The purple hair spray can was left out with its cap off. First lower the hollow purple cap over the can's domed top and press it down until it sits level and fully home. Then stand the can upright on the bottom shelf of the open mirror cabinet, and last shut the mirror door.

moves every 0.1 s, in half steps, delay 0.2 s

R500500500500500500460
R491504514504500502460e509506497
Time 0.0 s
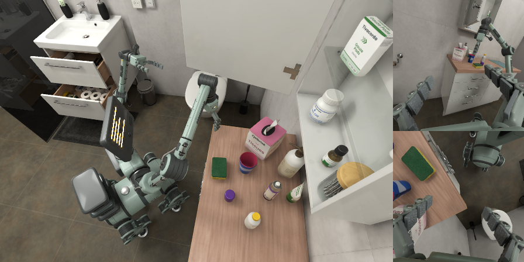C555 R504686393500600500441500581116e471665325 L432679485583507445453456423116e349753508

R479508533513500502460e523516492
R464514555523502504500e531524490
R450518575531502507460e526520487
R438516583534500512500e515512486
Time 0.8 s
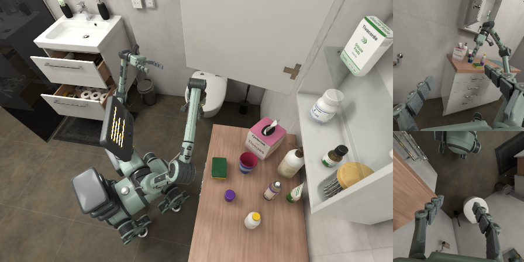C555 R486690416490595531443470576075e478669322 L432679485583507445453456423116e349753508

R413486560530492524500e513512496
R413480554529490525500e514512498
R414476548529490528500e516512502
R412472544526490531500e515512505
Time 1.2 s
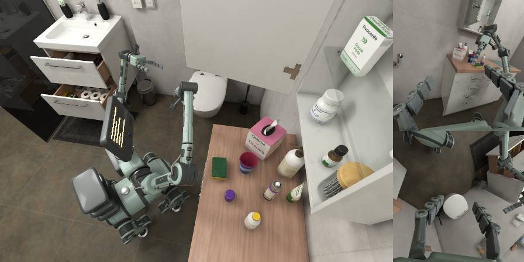C555 R465688431471581552447442561075e480672321 L432679485583507445453456423116e349753508

R414468540525488529500e515512510
R414464537523486528500e518512516
R414462534522486529500e519514520
R414460531522486529500e519514526
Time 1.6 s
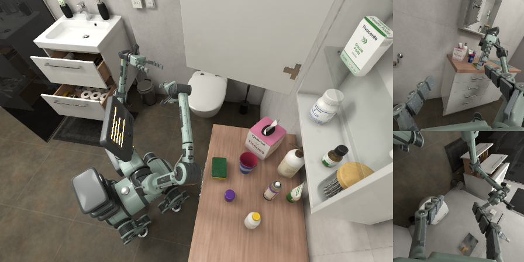C555 R446681440451562562457422545075e484674324 L432679485583507445453456423116e349753508

R416458530520484530500e520516533
R416456527519484532500e521516540
R419456524519484532500e521518546
R421454522516482532500e521522552
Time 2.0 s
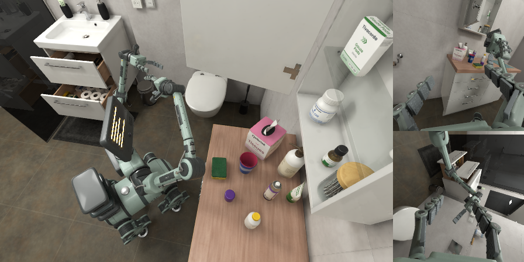C555 R429673446435543563470410530075e486676329 L432679485583507445453456423116e349753508

R424454519515480533500e521524560
R430452516513480532500e521528563
R436450511512482533500e519532567
R445450505509480533500e516536567
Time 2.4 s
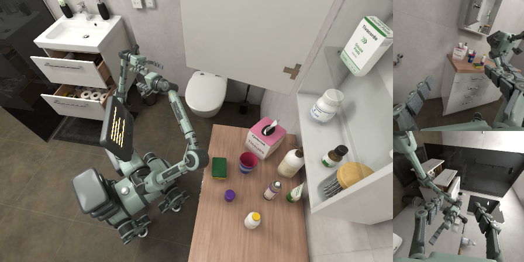C555 R412663451420518556489402516075e490680340 L432679485583507445453456423116e349753508

R452448501507480531500
R459446497507480531500
R466446493507478531500
R478446491507476531500
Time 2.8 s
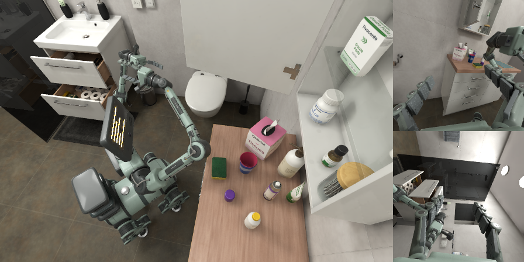C555 R400651451411495544510401510075e493687354 L432679485583507445453456423116e349753508

R486446485506476530500
R494446481505474528500
R501446477506474527500e491540558
R509448475506474527500e490538551
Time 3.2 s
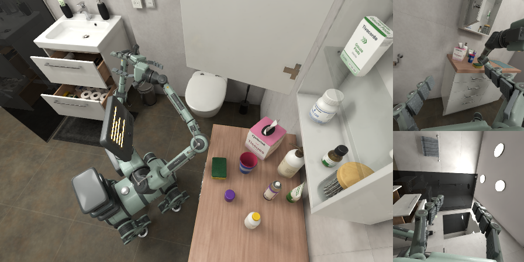C555 R396639449408473527531405509075e495697369 L432679485583507445453456423116e349753508

R516450471506472527500e487540551
R524454470508472526500
R529456467509472524500
R535458464508470523500
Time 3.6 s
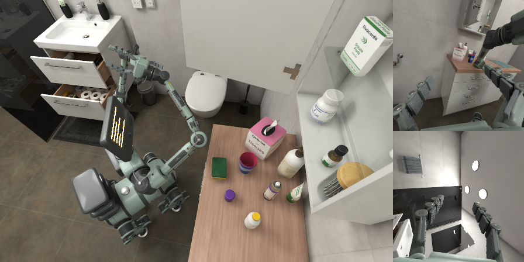C555 R398628443412454506547413513075e492705381 L432679485583507445453456423116e349753508

R538462462508470523500
R544466459509470522500e483526532
R547468456509470522500e482522531
R551470452511470520500e482522528
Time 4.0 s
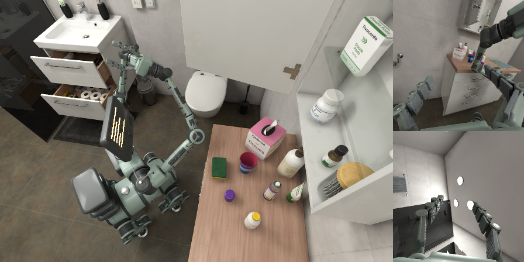C555 R408618433424438481558422521075e488714392 L432679485583507445453456423116e349753508

R552474451511468520500e481518526
R554478447512468519500e482516522
R554480444511468517500e484514521
R556482440511468514500e487512515
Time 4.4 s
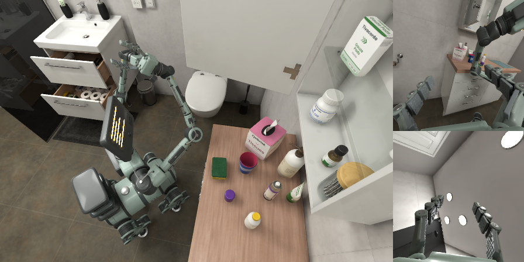C555 R418612424438431462563428528075e485717396 L432679485583507445453456423116e349753508

R556486437512468513500e493506507
R549488441511470512500e494500505
R540490449508474509500e496498504
R525494468507484504500e494500505
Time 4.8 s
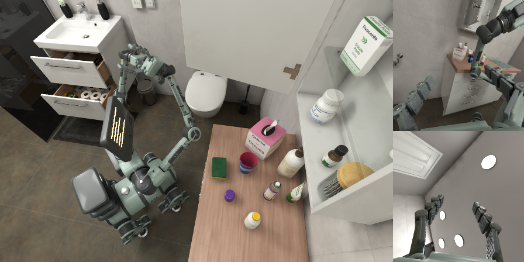C555 R430609410457429444563432537075e483719399 L432679485583507445453456423116e349753508

R510498488e496500504
Re499500501
hold
hold
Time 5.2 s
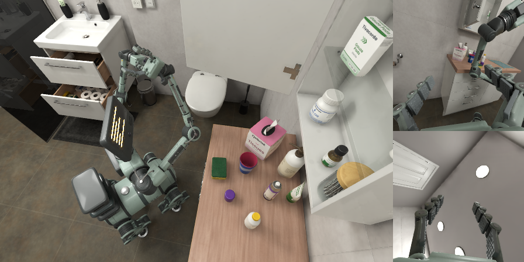C555 R435608404465430437561432541075e482719400 L432679485583507445453456423116e349753508

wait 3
R497498500
hold
R500500500
hold
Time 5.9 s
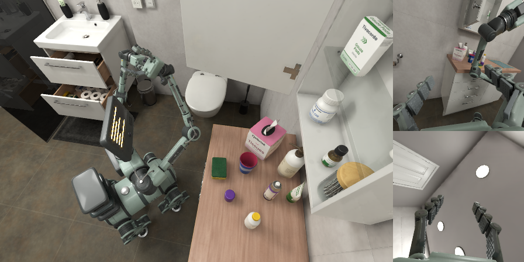C555 R434607404465431437561432541075e482719400 L432679485583507445453456423116e349753508

R504500496500498500500
R513498479503490500500
R527496458507482502500
R539496439510474505500e500500500
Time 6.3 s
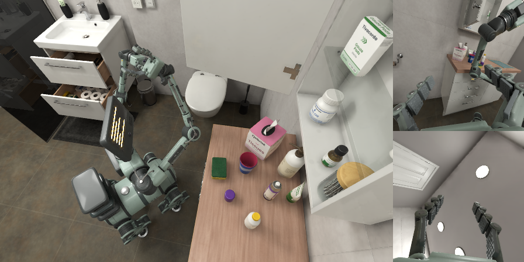C555 R435607403466431437561432542075e482719400 L432679485583507445453456423116e349753508

R548496425511468503500
R552496415514466500500
R552500413517466498500
R549504412519466496500e500492497
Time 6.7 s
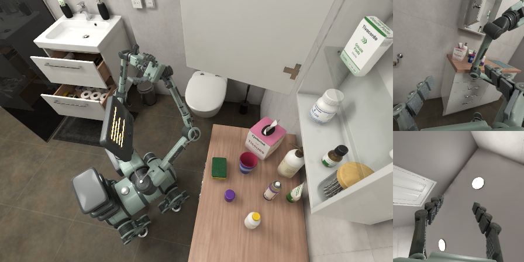C555 R446606386484437424551429549075e482719400 L432679485583507445453456423116e349753508

R547506410517468495500e503490494
R545508411519468494500e502490496
R545510411520468492500e500490497
R544514412520470492500e502490496
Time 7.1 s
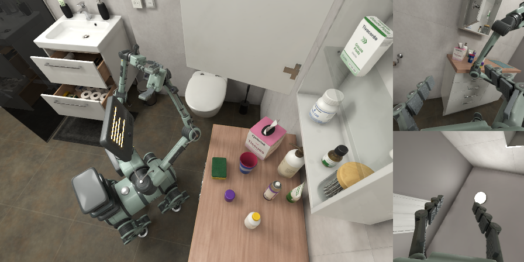C555 R455607369500446416537422550075e482718399 L432679485583507445453456423116e349753508

R544520412522470491500e502488493
R544524412523470489500
R542526414523472489500
R544528418523474489500
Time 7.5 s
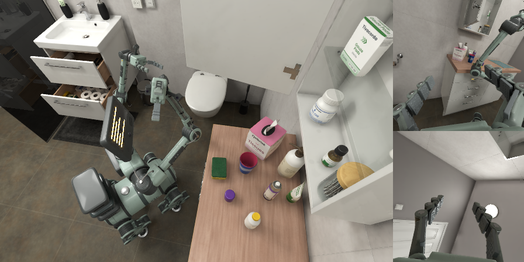C555 R465611349517460410520412543075e483716398 L432679485583507445453456423116e349753508

R544534421526474489500e502484493
R543538424529476490500e503484492
R542540425529476490500e502484493
R543546429527476491500
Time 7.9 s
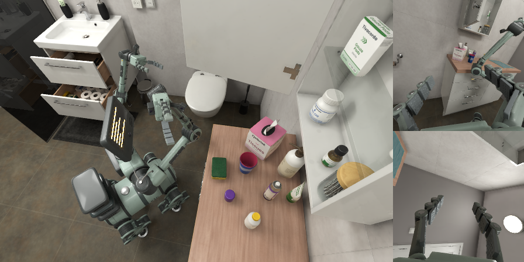C555 R475618330533475409505404528075e483713397 L432679485583507445453456424116e349753508

R542550433529478490500
R540552438529480490500
R537554440530480491500
R536560445533480491500
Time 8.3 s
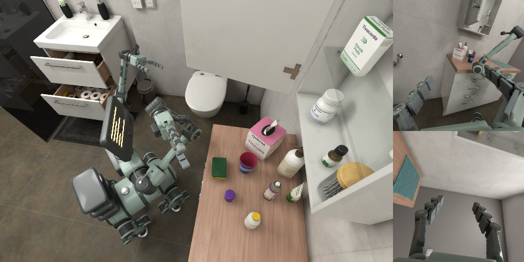C555 R484628315547491412493400507075e483710396 L432679485583507445453456424116e349753508

R534562452531482493500e500484492
R534564457531482493500e502486490
R531566460533484491500
R527568464533484491500
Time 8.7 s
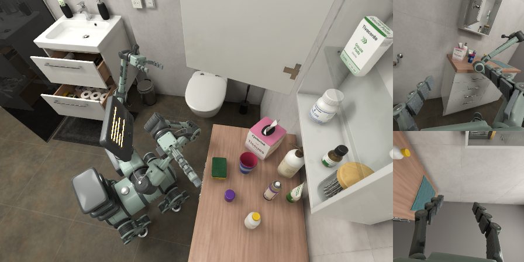C555 R493643302561509421487403478075e482706394 L432679485583507445453456423116e349753508

R526568470533484491500
R526570475534486493500
R523572481536486494500
R520572486534486493500
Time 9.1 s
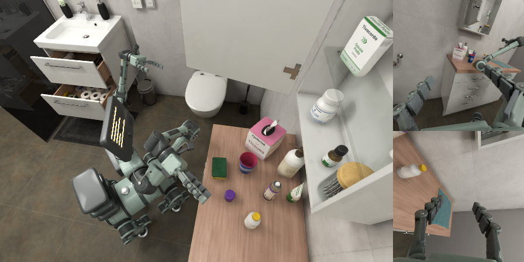C555 R498657295570522432484412456075e481703393 L432679485583507445453456423116e349753508

R519572494534488493500
R518570499534488495500
R517570503535488497500
R515570510537490496500
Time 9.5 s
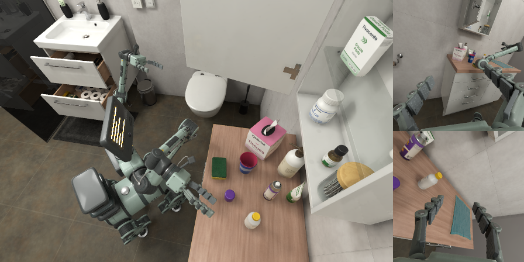C555 R503673293577534447485428433075e480700392 L432679485583507445453456423116e349753508

R515568519535490497500
R515564525537490498500
R513562532537490498500
R512560536535490500500
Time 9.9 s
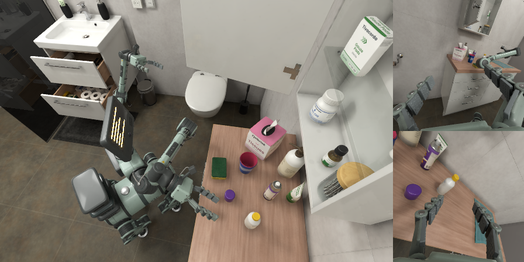C555 R507690296583545466490453412075e478696392 L432679485583507445453456424116e349753508

R511556541535490503500
R510554548537490504500
R507550551535492505500
R504542548529494508500
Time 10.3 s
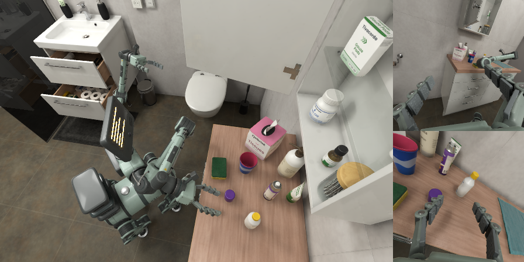C555 R510702304585551484496475403075e476696393 L432679485583507445453456423116e349753508

R503534541524494508500
R503522530518496505500
R501514518511498503500
R500506508506498503500
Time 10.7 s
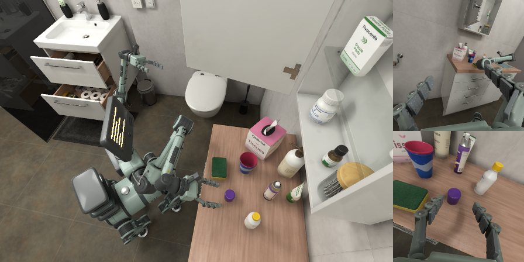C555 R511710314583556499501496400075e473697396 L432679485583507445453456423116e349753508

R500502503
hold
hold
hold
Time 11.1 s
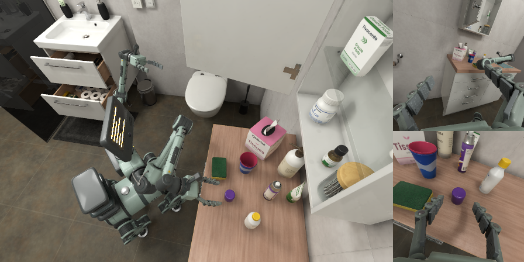C555 R511712316582558502502500400075e473697396 L432679485583507445453456423116e349753508

hold
R501500499
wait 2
R506502500
R520514501
R537528501
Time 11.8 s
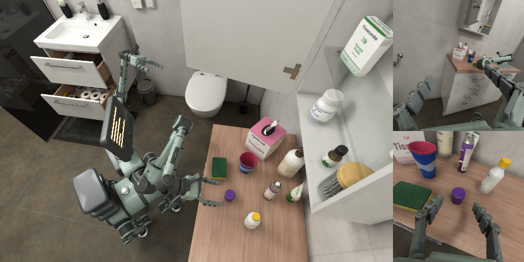C555 R511712316582558502502500400075e473697396 L432679485583507445453456423116e349753508

R548536502
R549536503
R541528503
R528520501
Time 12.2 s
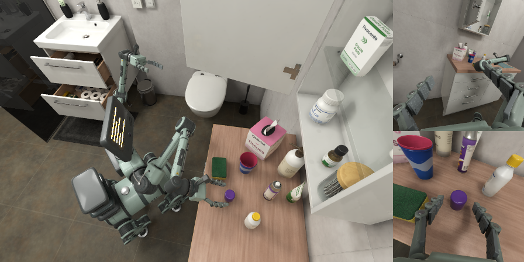C555 R520718316581558502502500400075e476701397 L432679485583507445453456423116e349753508

R514510500
hold
hold
R499500501499500499462
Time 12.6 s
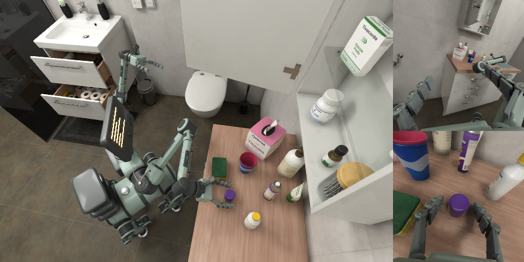C555 R525721316582558502502500400075e478706398 L432679485583507445453456423116e349753508

hold
R500500500
hold
hold
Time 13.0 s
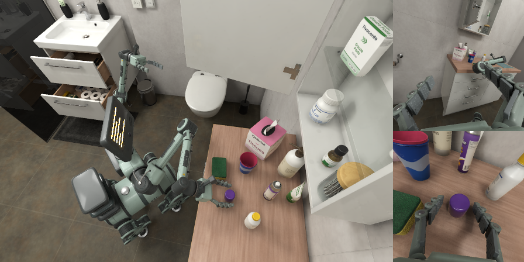C555 R525721316582557502502499400074e478706398 L432679485583507445453456423116e349753508

hold
hold
hold
hold
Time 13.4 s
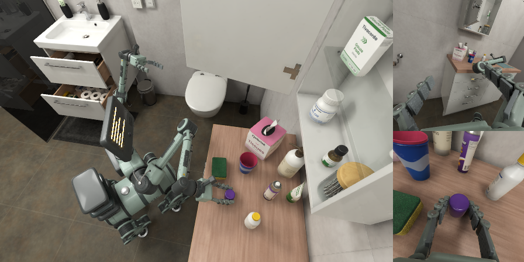C555 R525721316582557502502499400046e478706398 L432679485583507445453456423116e349753508

hold
R503478500
R506454500
R513432499500498500500
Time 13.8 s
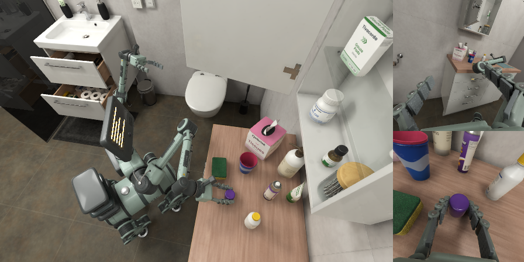C555 R525721316582557502502500400045e478706398 L432679485583507445453456423116e349753508

R523418501501496499500
R534412501501496499500
R542412501500496500500
R557420502499496499500
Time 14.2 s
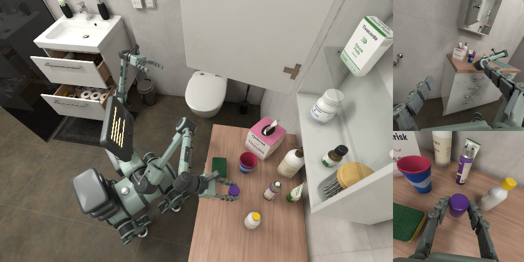C555 R529705316582558504504500400045e477700395 L432679485583507445453456423116e349753508

R566426504500496497500
R574436502500496497500
R579444503500496497500
R585458503500496497500
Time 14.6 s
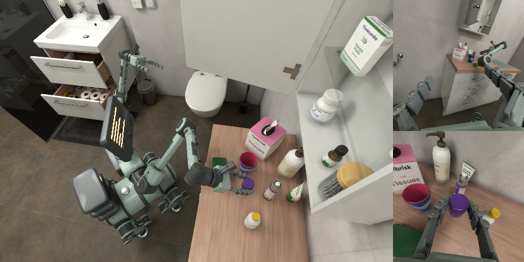C555 R544686317581559506508500400045e479691386 L432679485583507445453456423116e349753508

R585474503500496497500
R578488501
R565498502502498496500
R548504502
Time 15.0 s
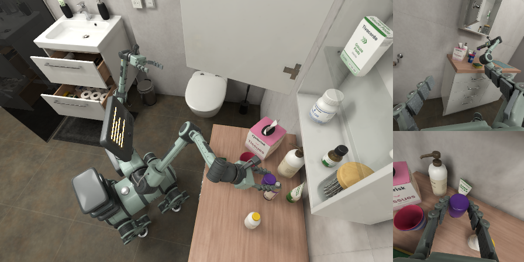C555 R560680317581559508510500401045e483689380 L432679485583507445453456423116e349753508

R531504501
R514502500
hold
hold
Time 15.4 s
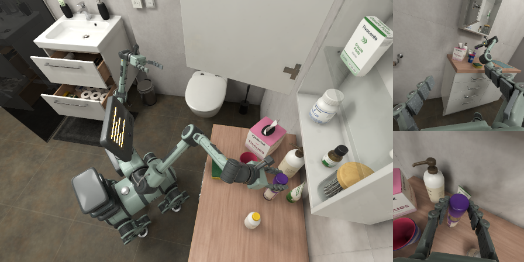C555 R569680317581557509511500401045e486690376 L432679485583507445453456423116e349753508

R500518500
R503534500
R503536500
R500530500
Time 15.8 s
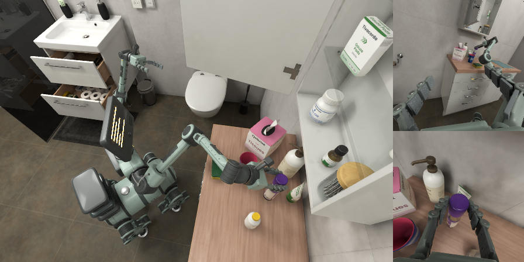C555 R569683317582557509511500401045e487692377 L432679485583507445453456423116e349753508

R499524499
R500524500
R501524501499500501500
R501522501500500503500
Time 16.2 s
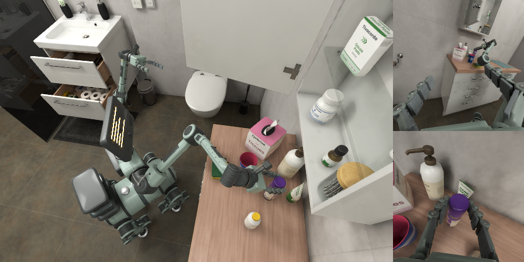C555 R569689317582557509511500401046e487694379 L432679485583507445453456423116e349753508

R503520500500500503500
R504528499500500506500
R506528500
hold
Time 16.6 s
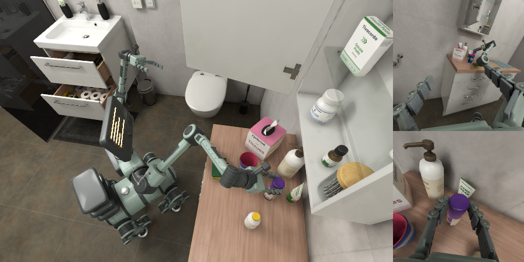C555 R569691317582556509511499401046e488696380 L431679485583507445453456423116e349753508

hold
hold
R501514499
R500502500501500504500
R501492499501500501500
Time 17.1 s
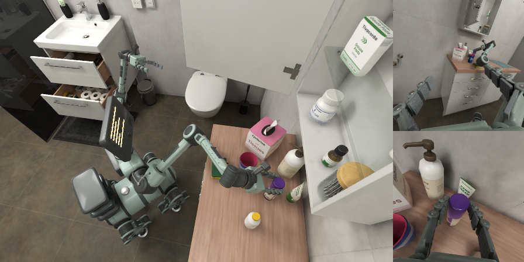C555 R569691317582557509511499401046e488696380 L431679485583507445453456423116e349753508

R500486500
R499486499
hold
hold
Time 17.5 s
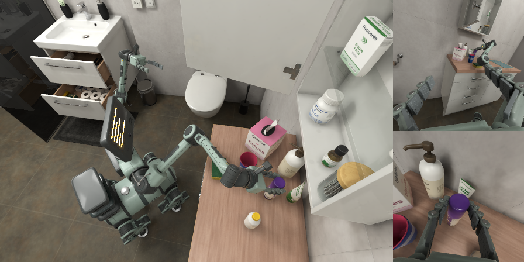C555 R569690317581558509511500401046e487695379 L432679485583507445453456423116e349753508

hold
R499508501
R499516501500500500525
hold
R500502500
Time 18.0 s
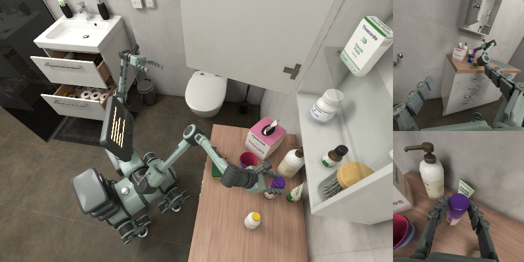C555 R569690317581558509511500401046e487695380 L432679485583507445453456423116e349753508

hold
hold
hold
R500502500499500499500
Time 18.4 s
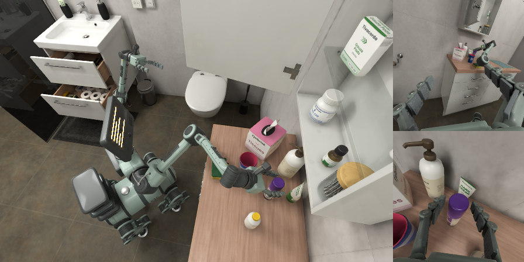C555 R569691317581558509511500401071e487696380 L432679485583507445453456423116e349753508

R500516500500500492500
R500530500502500487500
R501538499503500483500
R501538501502500482500
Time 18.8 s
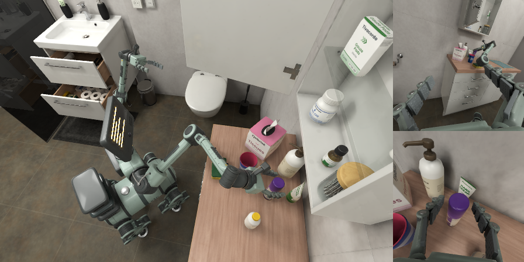C555 R569693317583555509511500401071e487697381 L432679485583507445453456423116e349753508

R500530500502500484500
R500520500502500490500
R500510500
hold
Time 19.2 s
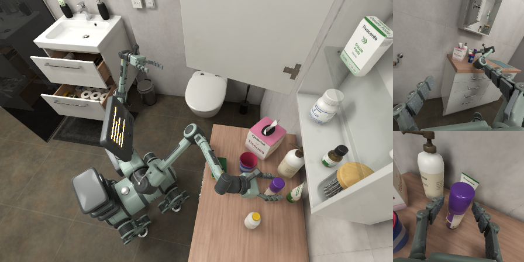C555 R569701317590543510511500401071e487703387 L432679485583507445453456423116e349753508

hold
R499500499500500500462
hold
hold
hold
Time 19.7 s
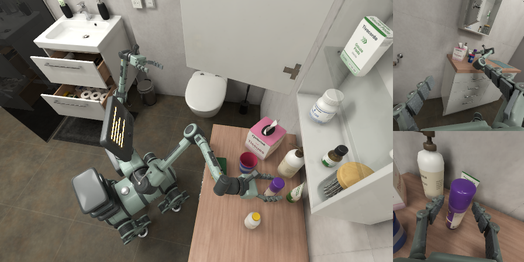C555 R569702317590542510511500401071e487703387 L432679485583507445453456423116e349753508

hold
hold
hold
hold
